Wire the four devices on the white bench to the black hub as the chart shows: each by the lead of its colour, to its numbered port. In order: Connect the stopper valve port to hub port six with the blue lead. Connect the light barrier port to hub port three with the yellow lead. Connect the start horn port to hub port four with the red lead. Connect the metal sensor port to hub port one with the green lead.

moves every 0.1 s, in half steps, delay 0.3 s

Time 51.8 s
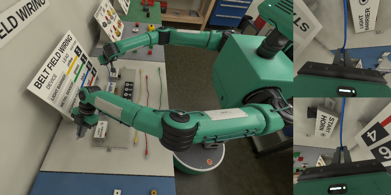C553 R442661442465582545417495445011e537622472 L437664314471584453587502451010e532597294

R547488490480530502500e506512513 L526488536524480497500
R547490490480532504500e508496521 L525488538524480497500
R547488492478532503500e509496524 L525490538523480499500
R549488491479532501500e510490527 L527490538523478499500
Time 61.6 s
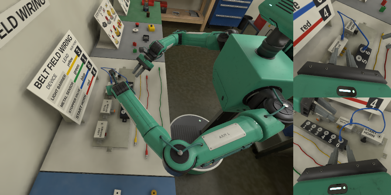C553 R493663420441571461438491578026e575647515 L465666391470569566593505536026e537620280

R513504523532484485500 L531504443465510497500
R511504523534484486500 L531504443464508494500
R509504524534482486500 L531502445464508494500
R511504525532482485500 L529502444463510496500
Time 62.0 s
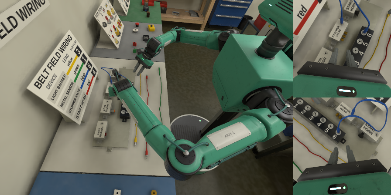C553 R495665425454584473428481567026e570641514 L471667379477584548596511527026e538612277

R513504525532484485500 L530502442463510496500e501462503
R511502525532486485500 L530500442466508495500
R511500525534484486500 L530500442464508494500
R510500527532484485500 L529500444463510496500
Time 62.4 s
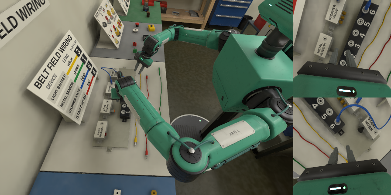C553 R497666431467594492417475550026e563634510 L478668366482596523598515516026e538602275

R510500527532484485500e475470481 L529500444463510496500
R509500524532484485500e472452482 L529500444465508497500
R509498524534484486500e473440485 L530498442465508497500
R509498524533484488500e476438484 L530498442464510494500
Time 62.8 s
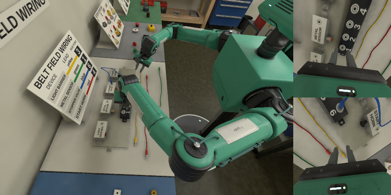C553 R499667436476597509410474535026e560631508 L483668355485599502599515507026e539597276

R508498526532482485500e477432482 L530496442464510494500
R508498526532484485500e475432475 L531498445463508496500
R508496526532484485500e477434474 L529496444463508496500e497494509
R509496524533484488500e477434467 L529496444465508497500e498482512
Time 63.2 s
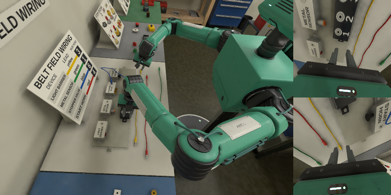C553 R501668442484593532404478516026e553616504 L489668341487596474599512495026e539590276

R508496526533484488500e478434463 L527496444465508497500
R507496523532484485500e480436460 L528494446465510497500
R505494523530484487500e482446460 L527494450466508495500
R506494519527486490500e483456461 L523494455472506497500
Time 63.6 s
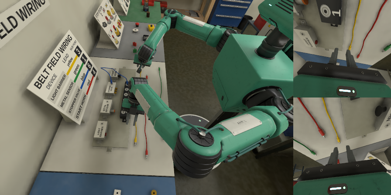C553 R502668447489586550401486502026e550605500 L494668331487588454599508487026e540588277

R506496515520490492500e487466468 L517496468478506497500
R504498508513494494500e491478476 L511496478486504498500
R503498505 L507496492
L503498497497500501500
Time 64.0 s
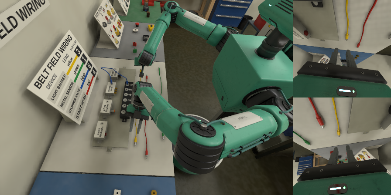C553 R503667452490574566401496489026e546593492 L499667320485575436598502480026e540584279

hold
hold
hold
hold
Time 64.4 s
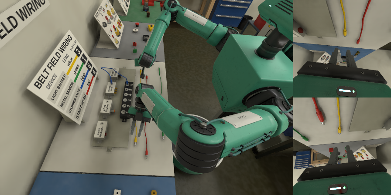C553 R503667454490571570401500486026e546590490 L500667317484571431598500478026e540584279

R503506499 L503508499
R503518499 L503518497500498500500
R501534498500502500500 L504536495
R501546498500504500500 L503548492500498500500
R501550498 L503552492500498500500
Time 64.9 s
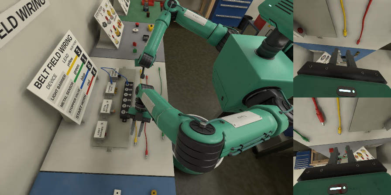C553 R503668454490571570401500486026e546590490 L500668317484571431598500478026e540584279

R503542499500502500500 L502546494500498500500
R502532501 L503536497
R502524501 L503528499
R503518499 L503520499
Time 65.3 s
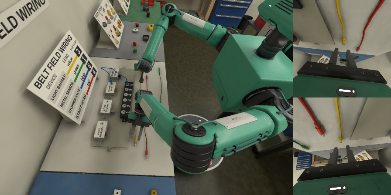C553 R503678453492571570401500488026e544595488 L500678316486571431598500480026e538590280

R503516499 L503518499
R503512499 L502514501
R502508501 L502508501
hold
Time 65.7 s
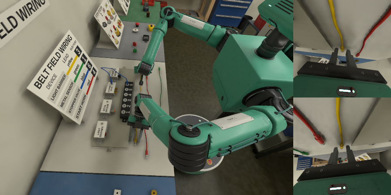C553 R503684453492571570401500489026e542600486 L501685315486570430598500480026e537595281

hold
hold
hold
hold
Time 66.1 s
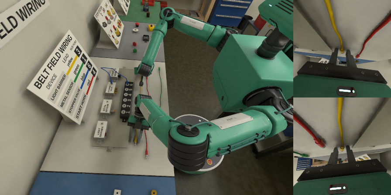C553 R503685453492571570401500489026e542600486 L501685315486570430598500480026e537595282

R500502500
R503506499
R503510499
R502498501 L500498500500500500500
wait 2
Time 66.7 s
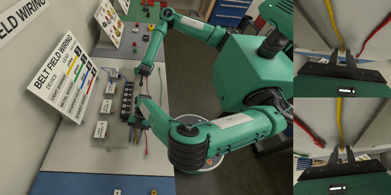C553 R503685454492570571401500489026e542601486 L501685315486570430598500480025e536595282

R503498499
hold
hold
R501498504 L504498501
R501498511 L503498503
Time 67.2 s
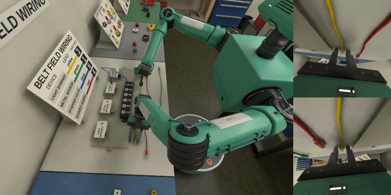C553 R503685454492571570401500489026e542601486 L500685315486570430598499480025e537595282

hold
hold
hold
R503498499500500500474 L503500499500500500474
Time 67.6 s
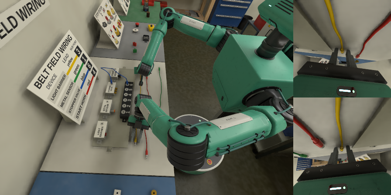C553 R503685455492571570401500489026e543600487 L500685316486570430598499480026e536595282

hold
hold
hold
hold
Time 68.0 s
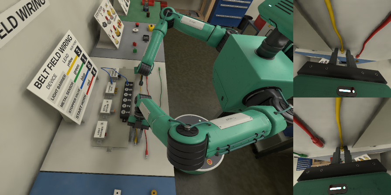C553 R503685455492571570401500489011e543600487 L501685316486570430598499480026e536595282

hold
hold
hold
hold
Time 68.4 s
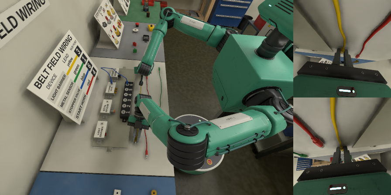C553 R503685455492571570401500489011e543600487 L501685316486570430598499480011e536595282

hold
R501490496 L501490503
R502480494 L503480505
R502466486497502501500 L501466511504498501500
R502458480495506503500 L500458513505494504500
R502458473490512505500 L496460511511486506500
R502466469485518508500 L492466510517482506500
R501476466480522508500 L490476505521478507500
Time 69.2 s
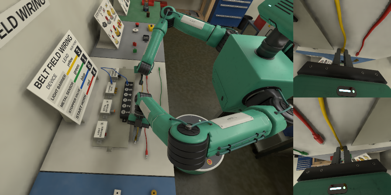C553 R503682453492571570401500489011e543599487 L500682317486571430598500481011e537593282

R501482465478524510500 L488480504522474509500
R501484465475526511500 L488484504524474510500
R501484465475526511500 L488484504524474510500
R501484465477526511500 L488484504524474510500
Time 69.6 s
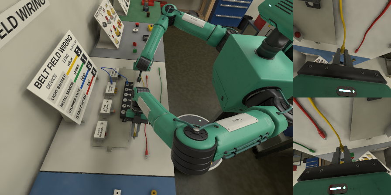C553 R503675447496578563400494501011e543596488 L499675319491577437600505493011e539590278

R501484465477526511500 L488484504524474510500
R501484465475526511500 L486484504524472510500
R499482464475526511500 L485484506526472511500
R499484464475526511500 L485484506526474511500
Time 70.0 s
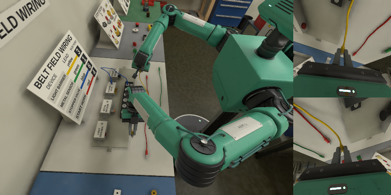C553 R502672439500587549403488522011e544597490 L496672320497587451598512514011e542591272

R499482464475526511500 L486484504524474510500
R501482465477524511500 L485484506524474510500
R499482464477524511500e504502508 L485482506524474510500
R497484463475526511500e504502508 L485480506524474510500
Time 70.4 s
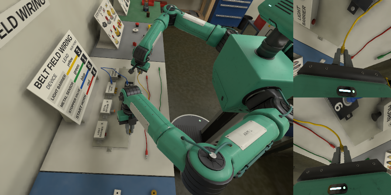C553 R502668431501595532411486543011e545598492 L492668321499594467592514536011e545592266

R497482463475526511500e504506508 L485480506526474511500
R499482466475526511500e506504508 L485482506524474510500
R497482465475526511500e506506508 L484482505524474510500e515506480
R497480463475526511500 L483482507524474510500
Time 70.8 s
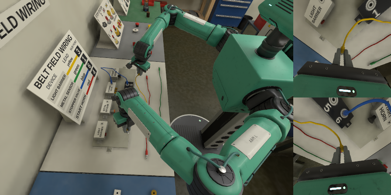C553 R501665424497599516421488561011e547598494 L489665323497599483582512556011e548593260

R495482463477524513500 L481480506523476512500
R496486461478518516500 L481486506525480514500
R494490456477514520500 L478490503525484519500
R492494453477508524500 L475494505524490523500
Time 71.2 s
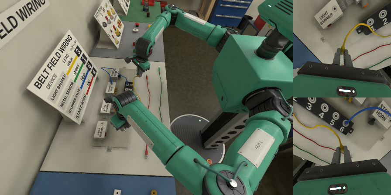C553 R500661416491600499435495576011e548599497 L485662324491600500569506572011e552594255

R491498451478504529500 L471496505523496526500
R490500448477500530500 L470498507522500530500
R490500446477500530500 L469500505521500532500
R490498446479500531500 L469498505522500530500
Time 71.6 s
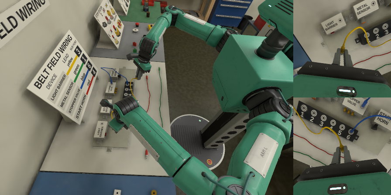C553 R498659407477596485445499583011e549601498 L480660325478596516559500580011e556597249

R492498449479500531500e494526494 L472498503522500530500
R492498453480500529500e494528492 L475496505520500528500e509516490
R494496460482500523500 L480498504517500525500e515520486
R497496472486500516500 L486498504513500517500
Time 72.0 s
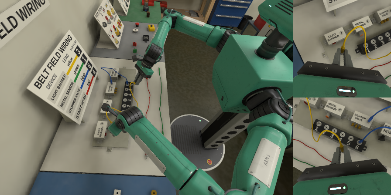C553 R495659395456585472445500584011e548606498 L473660326458586530559500581011e561603243

R499498485492500512500 L491498501509500511500
R500496494
R503498499
L503498503
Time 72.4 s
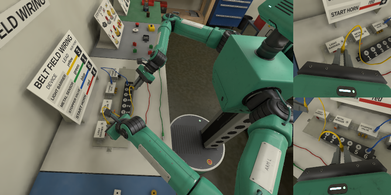C553 R493659386442572462445500584011e547613496 L467660326444572541559500581011e565607240

hold
hold
hold
R503498503 L501498503
R503498505
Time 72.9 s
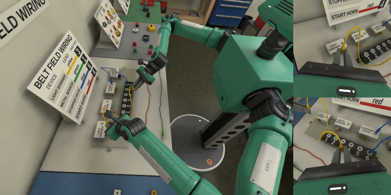C553 R493659386441571461445500584011e547613496 L467660327443571542559500581011e565608240

L503498503
L503498503
hold
hold
R497494501497498503500 L499492504503500505500
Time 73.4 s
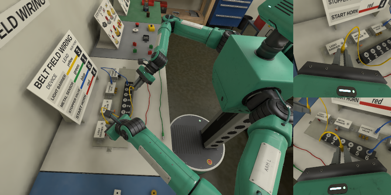C553 R494659386441571461445500584011e548613496 L467660327443571542559500581011e565608240

R494488500493494508500 L496486505507500511500
R490478499487488515500 L493478508511500516500
R486472498482484522500e522514530 L490472511518500523500
R482470496479484525500 L485468514518500527500
R479470493480484523500 L482470515518502527500
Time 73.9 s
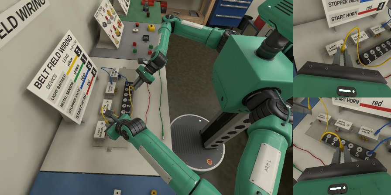C553 R493658386440568459443500582011e548614497 L466659327440568543559500581011e566608239

R471484484486486518500 L474484523515502520500
R466496474489490513500 L465500530510500514500
R466516468493496508500 L463518530
R471530472 L472534522
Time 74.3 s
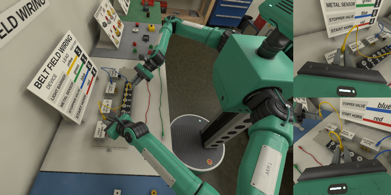C553 R489652385436552443434501575011e553618503 L463653330430550551559500581011e568612238

R485542482e489526477 L485540514
R497546495 L497546508
R502548501 L504546501
R502546501 L504544501e495520509
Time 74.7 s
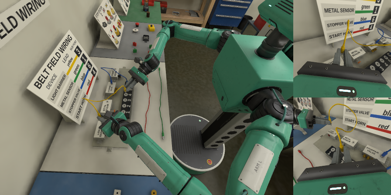C553 R481655379435545438431500572011e550624498 L455656335428544553559500581011e563618243

R502534501 L502534501e492514510
R502522501 L502520501
R504510501 L504508501
hold
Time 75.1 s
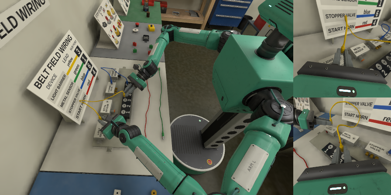C553 R480665378435545438431500572011e551631497 L455666336427544553559500581011e562625245

hold
hold
R501500503 L500502500
R501504503 L500506500
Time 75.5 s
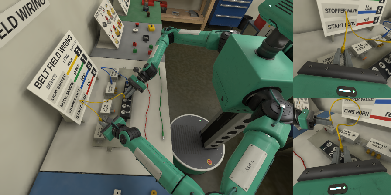C553 R481669378435545438431500572011e551634496 L455669336427544553559500581011e562626245

R501510503 L501510503500502500500
R503514503 L501512503
R504516501 L502516501
R501520503 L502516501
R501522503501500498500 L502520501
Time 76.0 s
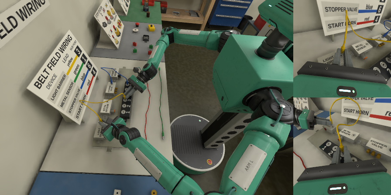C553 R480670378435545438431500572011e551634496 L454671336428544553559500580011e562627245

R501526503 L502522501
R501528503e504518495 L502524501
R501528503e504520495 L502524501
R499522502e501512496
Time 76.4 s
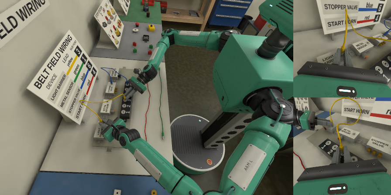C553 R481672378435543437431500572011e553638496 L454673336427542554560500580011e562630246

Re497504495 L502516501
hold
hold
R499508502 L502506501
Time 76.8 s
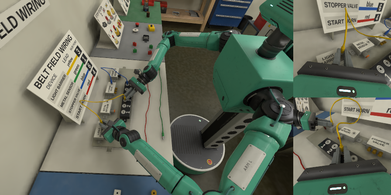C553 R481673379435542437431500572011e554641496 L454674336427542554560500580011e562631246

R499496502 L502496501
R500494500 L502494501
hold
hold
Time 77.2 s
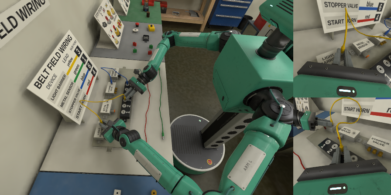C553 R481673379435543437431500572011e554641496 L454674336427542554560500580011e562630246

hold
R501494503500500500510 L502494501500500500510
hold
hold
R502500501
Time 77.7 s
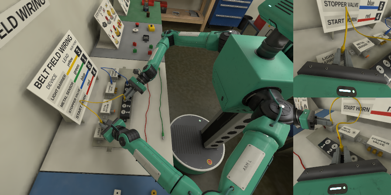C553 R481673379436545438431500572011e553639496 L454674336428544554560500580011e562629246

R505496504 L507498498
R511492510 L515492494
R522484522 L528484484
R535476535502500501500 L542476474497500501500
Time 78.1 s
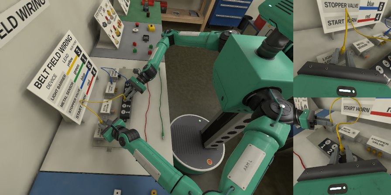C553 R481672379436545438431500572021e553638496 L454674336428544554560500580021e562628245

R543472542506498500505e520462542 L552474469492502497505e530462466
R543476543512494496500 L554476469487506496500
R535486541520492492500 L549484474480508491500
R528498537528490490500 L540496480472512489500
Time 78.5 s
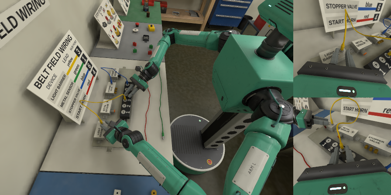C553 R485669383436546438431500572021e556637501 L459671332428544553560500580021e566627241

R521504532533488490500 L534502486466514487500
R519506532535486488500 L535504488465514486500
R519504532535486488500e486426491 L535502488465514486500
R521504532535488488500 L536502487466514487500
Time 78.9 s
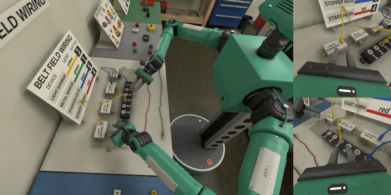C553 R492666391441556442427494568026e558624508 L469668326433555550564508576026e571615236

R519504532535488488500 L536502487467514485500
R518504533536488487500 L534502486465514484500
R518502533536488487500 L534502486465514486500e482470515
R518502533535488488500 L534502486466514487500e482468517
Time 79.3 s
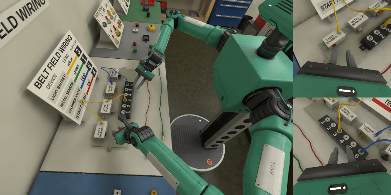C553 R496667398451574454420484558026e556609507 L476669323444572541573520565026e570607236

R518502533535488488500 L534500486466514487500
R518500535535488488500 L535500484465514486500
R518500533535488488500e485466474 L535498484465512486500
R518500533535488490500e486466472 L535498484465512486500
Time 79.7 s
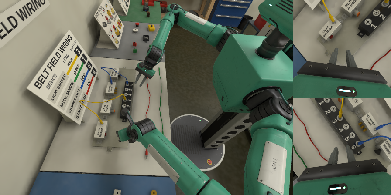C553 R499669405462588470414478546026e553600504 L483670320456586526582527551026e568600238

R518500533535488490500e486472472 L535498484466514487500
R518498535535488488500e486476472 L535500484466514487500
R518498535535488488500e485474468 L533498483465514486500
R516498535533488490500 L533496483465514486500
